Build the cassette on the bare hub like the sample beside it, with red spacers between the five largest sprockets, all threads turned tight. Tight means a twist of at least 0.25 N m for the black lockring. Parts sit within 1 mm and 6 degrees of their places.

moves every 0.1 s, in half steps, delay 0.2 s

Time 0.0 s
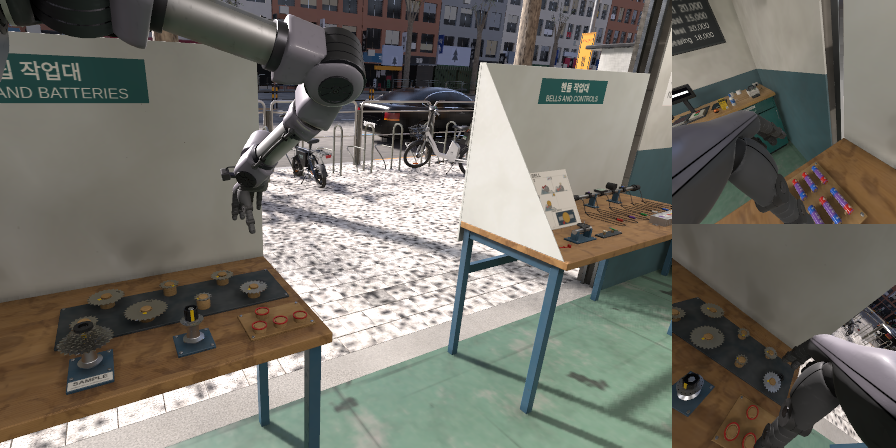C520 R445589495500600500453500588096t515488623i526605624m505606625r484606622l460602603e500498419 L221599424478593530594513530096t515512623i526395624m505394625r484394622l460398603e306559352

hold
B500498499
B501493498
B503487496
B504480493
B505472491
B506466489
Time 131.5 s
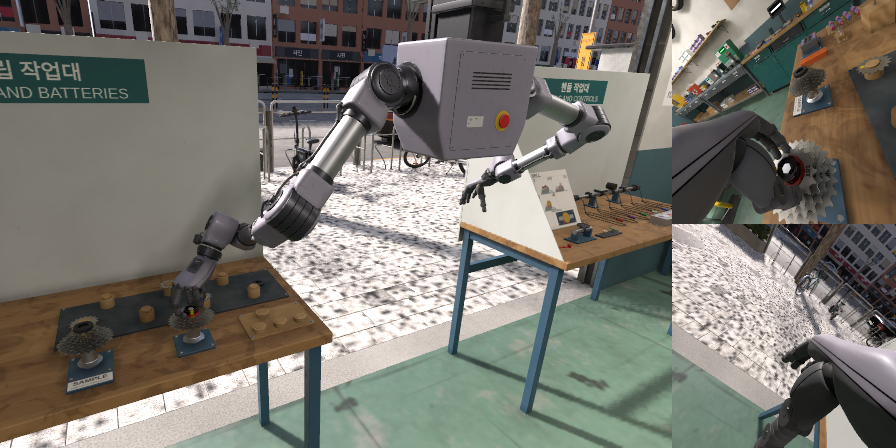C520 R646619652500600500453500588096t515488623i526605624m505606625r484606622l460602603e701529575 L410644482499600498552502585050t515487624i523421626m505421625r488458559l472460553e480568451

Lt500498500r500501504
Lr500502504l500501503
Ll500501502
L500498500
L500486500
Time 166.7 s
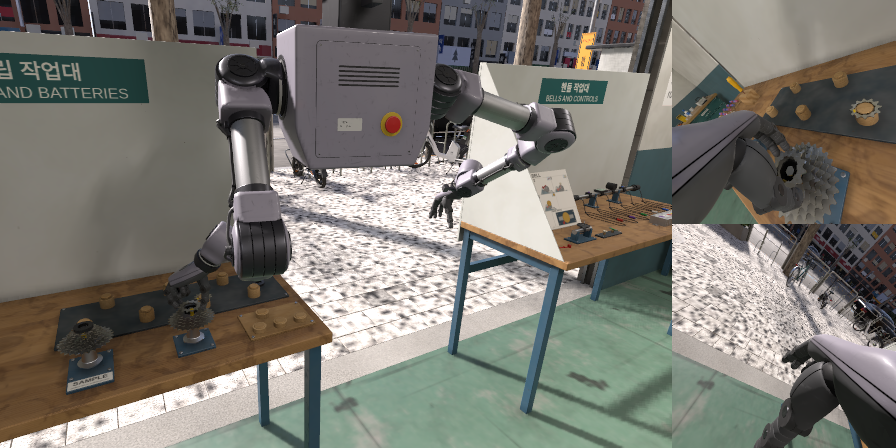C520 R601619601500600500468500595096t515488623i526605624m505606625r484606622l460602603e642529516 L410641483497600500598503482052t514486624i524419626m505419625r488457555l472460551e471570408

hold
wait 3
L500502500
hold
L500502500
hold
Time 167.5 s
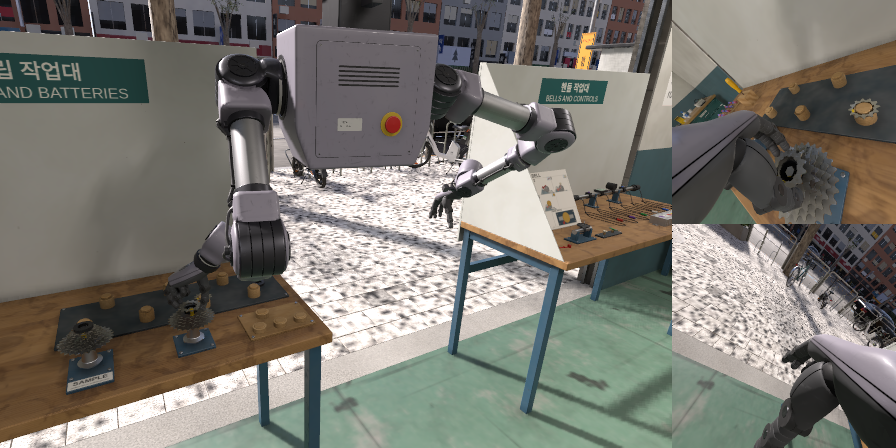C520 R601619601500600500468500595096t515488623i526605624m505606625r484606622l460602603e642529516 L410642483497600500598503481052t514486624i524419626m505419625r488457555l472460551e470570408

hold
L500500500
L500502500
Lt502490500
L500500500
hold
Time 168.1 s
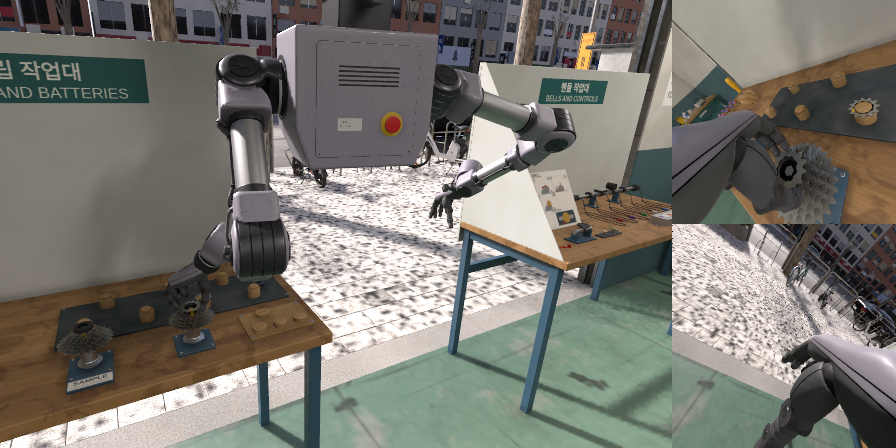C520 R601619601500600500468500595096t515488623i526605624m505606625r484606622l460602603e642529516 L410642483497600500598503481052t515486624i524419626m505419625r488457555l472460551e470570408

hold
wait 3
L500496500
L500494500
hold
L500500497500502500500
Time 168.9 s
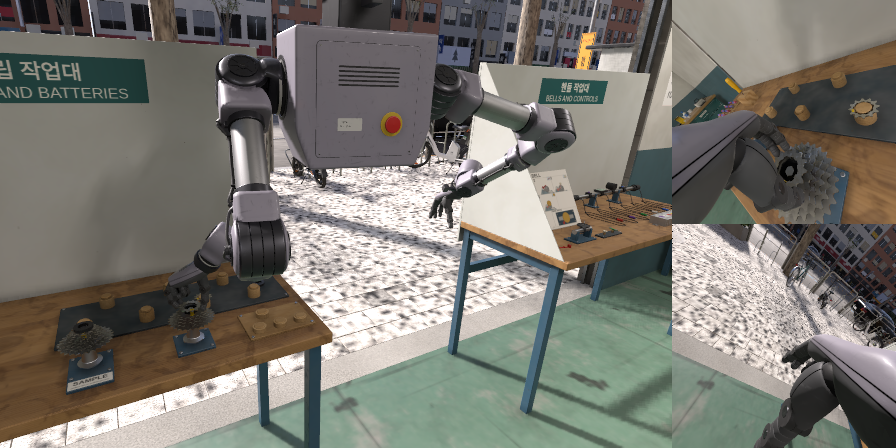C520 R601619601500600500468500595096t515488623i526605624m505606625r484606622l460602603e642529516 L410641483497600500598503481052t516486625i524419626m505419625r488457555l472460551e471570408

Lt500490499i500505500
hold
hold
hold
hold
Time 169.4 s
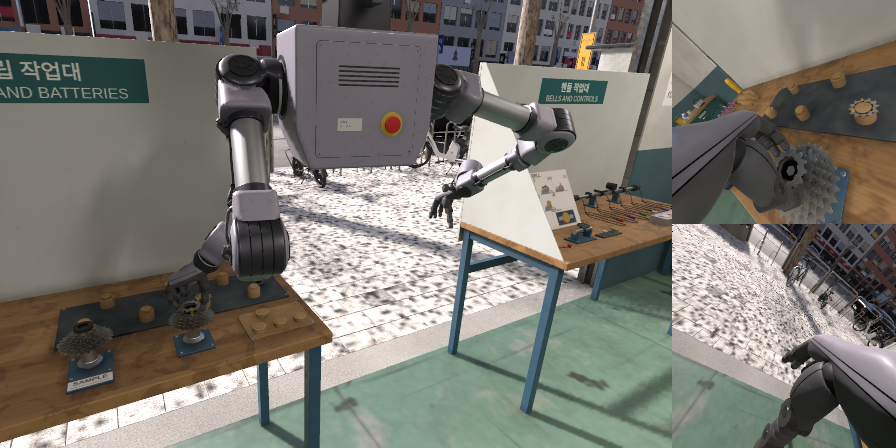C520 R601619601500600500468500595096t515488623i526605624m505606625r484606622l460602603e642529516 L410641482497600500598503481052t515486625i524419626m505419625r488457555l472460551e470569407

L500502500
hold
L500502500
hold
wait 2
L500502500
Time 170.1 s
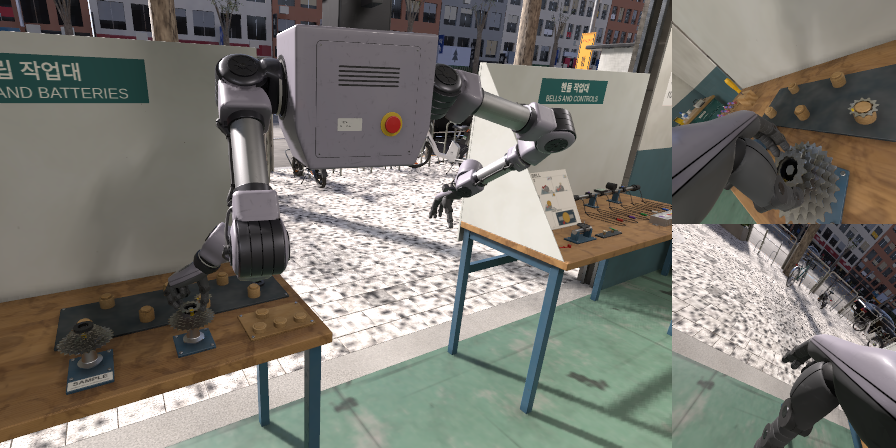C520 R601619601500600500468500595096t515488623i526605624m505606625r484606622l460602603e642529516 L410642482497600500598503481052t515486625i524419626m505419625r488457555l472460551e470570407

hold
hold
hold
hold
hold
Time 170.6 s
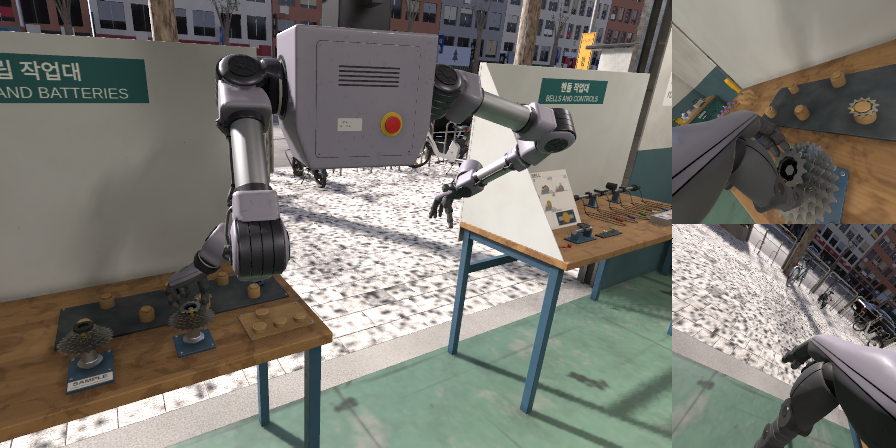C520 R601619601500600500468500595096t515488623i526605624m505606625r484606622l460602603e642529516 L410642482497600500598503481052t515486625i524419626m505419625r488457555l472460551e470570407

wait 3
L500496500
L500494500
L500496500
Lt499490498i501505499
hold
hold
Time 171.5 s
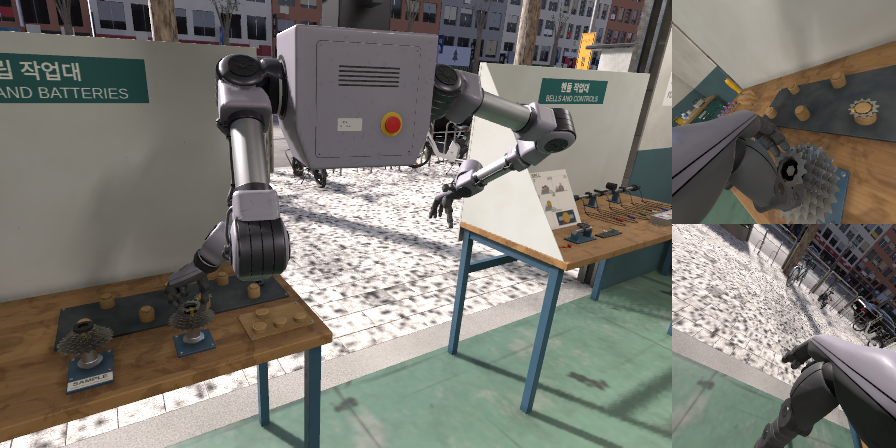C520 R601619601500600500468500595096t515488623i526605624m505606625r484606622l460602603e642529516 L410641482497600500598503481052t515486625i524419626m505419625r488457555l472460551e470569407

hold
L500502500t502490499i501504500
L500504500
hold
hold
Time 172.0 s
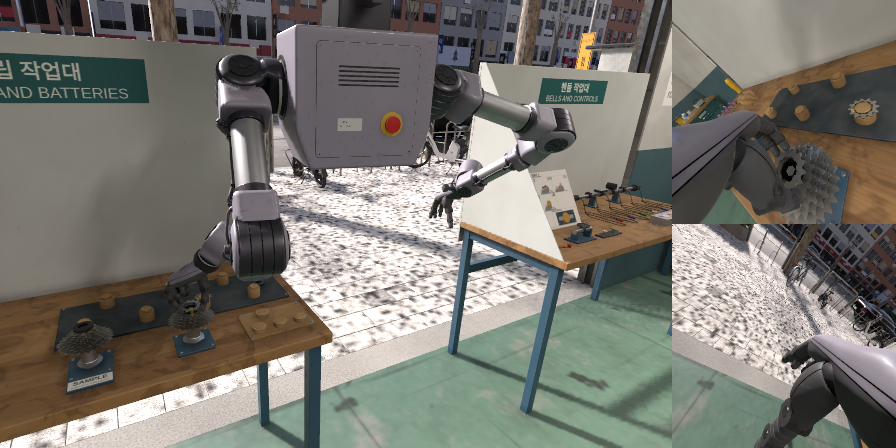C520 R601619601500600500468500595096t515488623i526605624m505606625r484606622l460602603e642529516 L410642482497600500598503481052t514486624i524420625m505419625r488457555l472460551e470570407

hold
hold
L500502500
hold
hold
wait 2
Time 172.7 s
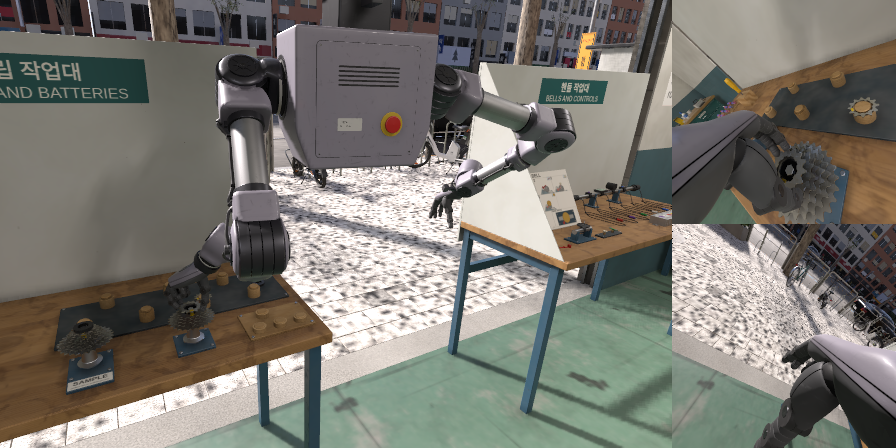C520 R601619601500600500468500595096t515488623i526605624m505606625r484606622l460602603e642529516 L410642483497600500598503481052t514486624i524419625m505419625r488457555l472460551e470570408

hold
L500502500
hold
hold
hold
hold
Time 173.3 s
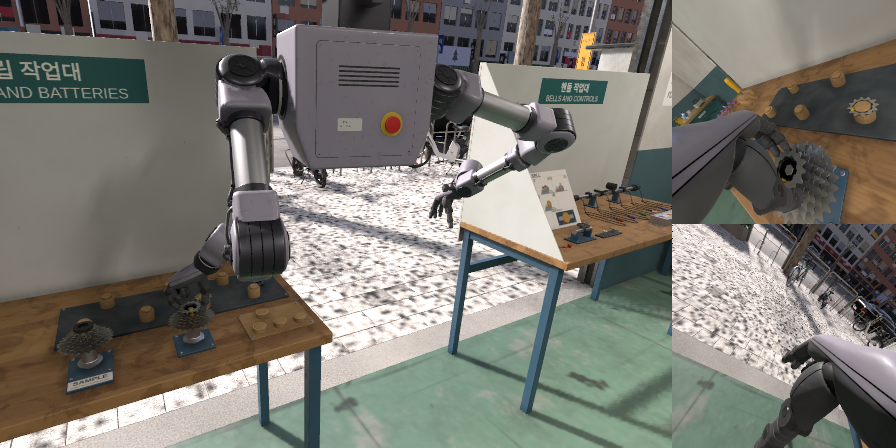C520 R601619601500600500468500595096t515488623i526605624m505606625r484606622l460602603e642529516 L410642483497600500598503481052t514486624i524419625m505419625r488457555l472460551e470570408

hold
L500502500
hold
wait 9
L498494501
L498490501
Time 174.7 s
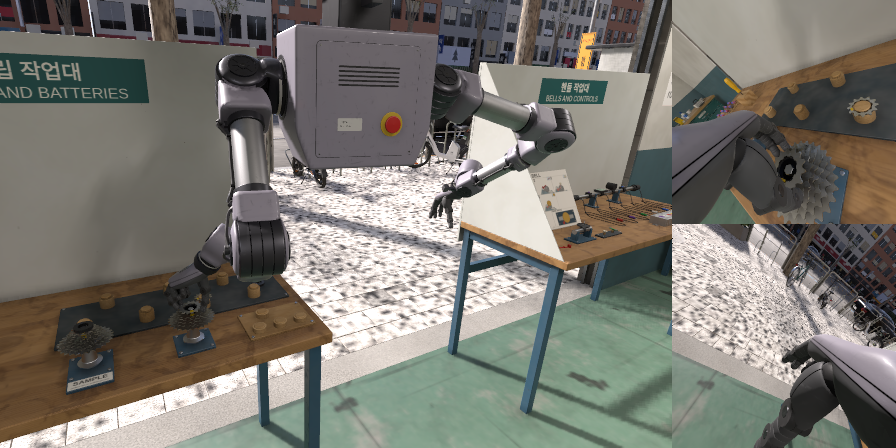C520 R601619601500600500468500595096t515488623i526605624m505606625r484606622l460602603e642529516 L410643483497600500598503481052t515486624i524419625m505419625r488457555l472460551e470570408

L501492502494500499500
L504498502492498499500
hold
hold
hold
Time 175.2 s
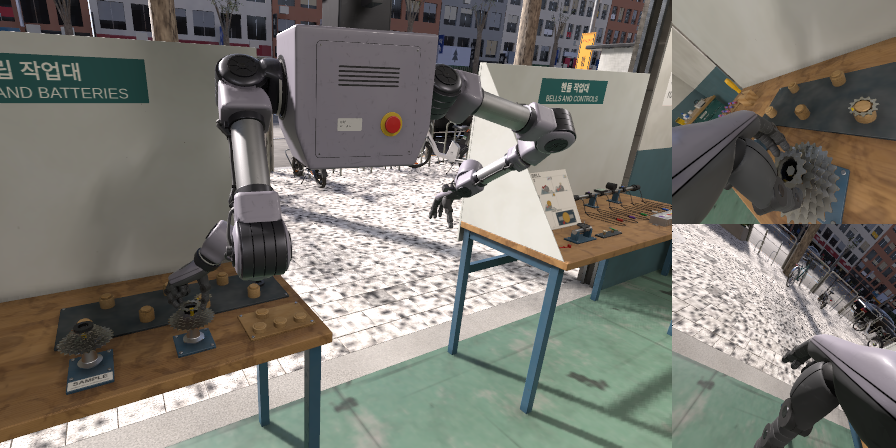C520 R601619601500600500468500595096t515488623i526605624m505606625r484606622l460602603e642529516 L411641483498600497598502481052t515486624i524419625m505419625r488457555l472460551e472571409

hold
L498502501
L498504501
hold
L502502499
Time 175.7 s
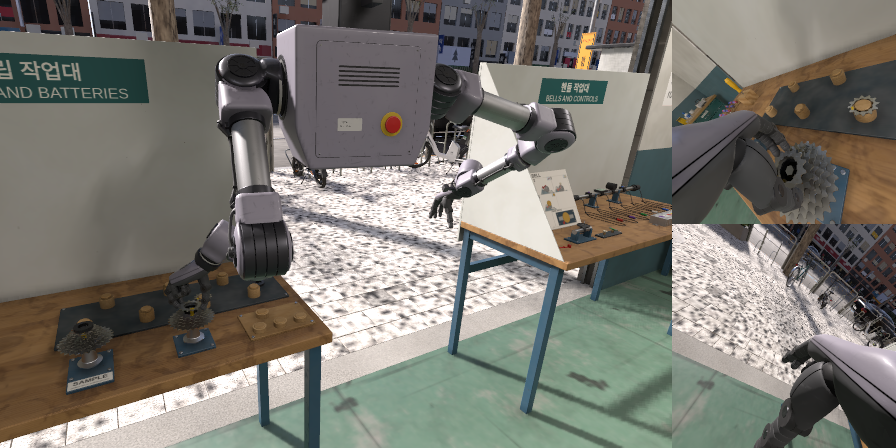C520 R601619601500600500468500595096t515488623i526605624m505606625r484606622l460602603e642529516 L410642483498600496598502481052t515486624i524419625m505419625r488457555l472460551e471571410

hold
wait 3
L500502500
hold
hold
hold
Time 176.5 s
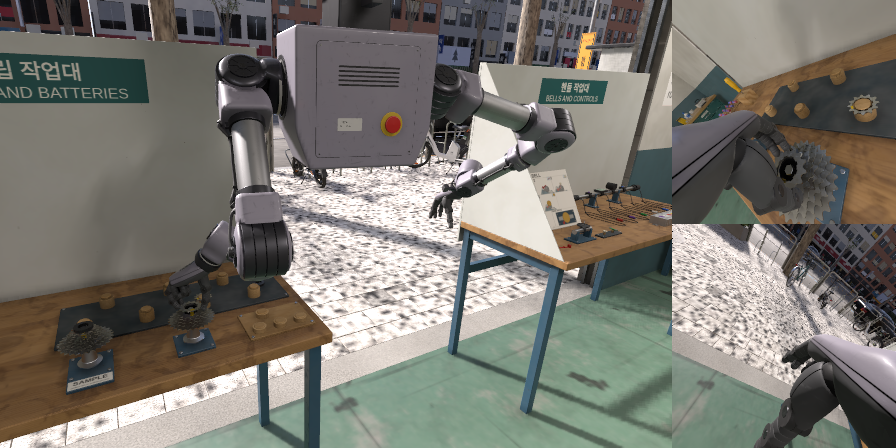C520 R601619601500600500468500595096t515488623i526605624m505606625r484606622l460602603e642529516 L411642483498600496598502481052t515486624i524419625m505419625r488457555l472460551e471571410

hold
hold
L500502500
hold
hold
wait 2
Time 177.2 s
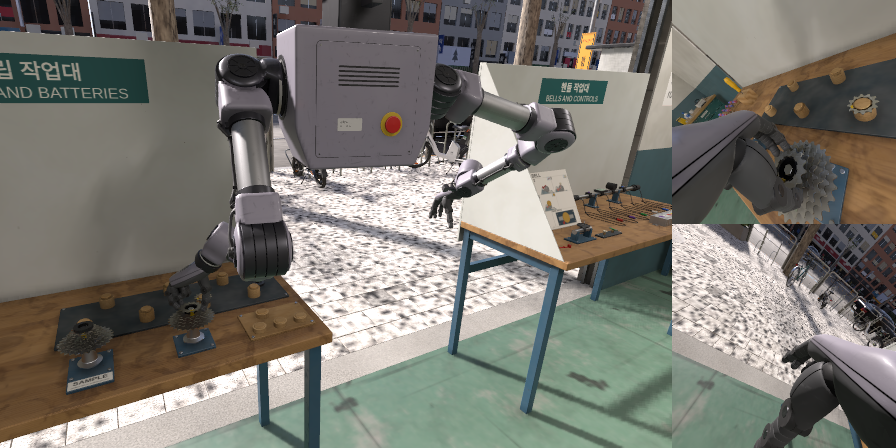C520 R601619601500600500468500595096t515488623i526605624m505606625r484606622l460602603e642529516 L411643483498600496598502481052t515486624i524419625m505419625r488457555l472460551e471571410

L500502500
hold
hold
hold
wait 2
L500502500
